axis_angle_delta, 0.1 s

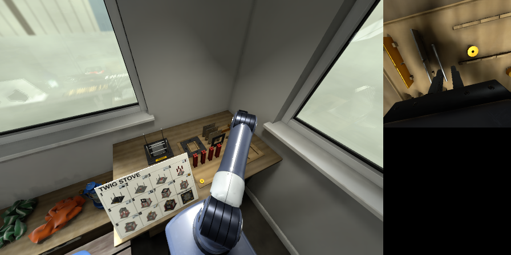R 486 -483 54, -1 0 -100, -100 -9 0, 22. Base. Camera 16 116 813, 66 -31 -69, -43 -90 0

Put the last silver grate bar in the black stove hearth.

position: 1.1 -0.9 0.1; rotation: -0.41 -0.75 0.51 0.4; gripper: 2.1
base: 0.0 0.0 0.0
